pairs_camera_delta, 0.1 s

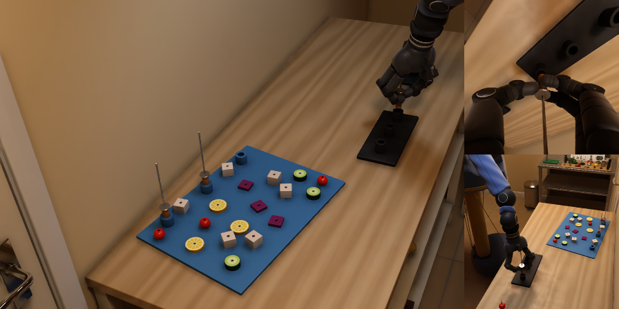R 450 -153 1552, -6 67 74, -95 20 -25, 3, tips 0 -16 159, 15 7 159, -15 12 161. Base. Camera 897, -8 -81 -58

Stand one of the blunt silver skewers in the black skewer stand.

position x=+0 y=+8 z=+5 rotation rx=+1.3 ry=+0.2 rz=-0.5 grip=-3 thumb thumb_x=+0 thumb_y=+2 thumb_z=+0 index index_x=+0 index_y=+0 index_z=+0 middle middle_x=+0 middle_y=-6 middle_z=-3 | base forward=+0 left=+0 turn_left=+0.0
